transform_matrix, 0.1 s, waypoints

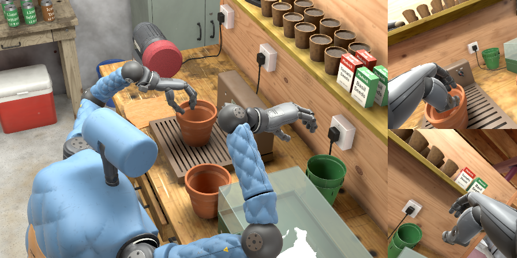R 586 -209 387, 57 -8 -82, 80 -15 58, 46, tips 17 15 123, 26 78 125, 6 79 125, -15 79 121. L 492 233 218, 26 -36 -90, -93 14 -33, 20, tips 17 -31 122, 25 -66 124, 6 -69 124, -15 -71 121. Camera -194 -1037 1237, 39 69 -61, 87 -49 0
right matrix: 0.174 0.803 0.571 0.586 0.985 -0.154 -0.084 -0.209 0.020 0.576 -0.817 0.387; gripper: 0.046; thumb: 0.017 0.015 0.123; index: 0.026 0.078 0.125; middle: 0.006 0.079 0.125; ring: -0.015 0.079 0.121
left matrix: -0.242 -0.934 0.261 0.492 -0.923 0.139 -0.358 0.233 0.298 -0.328 -0.896 0.218; gripper: 0.020; thumb: 0.017 -0.031 0.122; index: 0.025 -0.066 0.124; middle: 0.006 -0.069 0.124; ring: -0.015 -0.071 0.121

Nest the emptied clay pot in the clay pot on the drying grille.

right matrix: 0.174 0.802 0.571 0.586 0.985 -0.154 -0.084 -0.209 0.021 0.577 -0.817 0.387; thumb: 0.017 0.016 0.123; index: 0.027 0.077 0.125; middle: 0.006 0.078 0.125; ring: -0.016 0.078 0.121
left matrix: -0.107 -0.975 0.195 0.486 -0.926 0.026 -0.377 0.202 0.362 -0.221 -0.905 0.218; gripper: 0.030; thumb: 0.017 -0.024 0.123; index: 0.026 -0.070 0.125; middle: 0.006 -0.071 0.125
